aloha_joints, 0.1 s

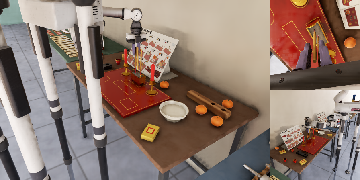R joints -69 102 89 123 80 85 -109, 643 50 207, 1 1 -100, 82 -57 0, 18. Torso joints 682. Base. Camera -312 -653 631, 69 52 -50, 60 -80 1
[-1.206, 1.777, 1.547, 2.145, 1.395, 1.478, -1.895, 0.16, 0.682, 0.000, 0.000, 0.000]

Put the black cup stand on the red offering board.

[-1.214, 1.809, 1.460, 2.125, 1.320, 1.537, -1.880, 0.16, 0.683, 0.000, 0.000, 0.000]
